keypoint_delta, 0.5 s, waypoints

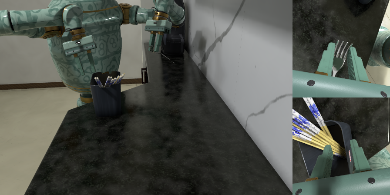R -229 300 946, 23 95 -21, -97 21 -14, 32. L 24 269 1133, -23 92 -31, -73 5 68, 23. Camera 479, -1 40 91, 100 3 0

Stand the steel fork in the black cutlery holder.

R500500500 L371454458438430433397426459
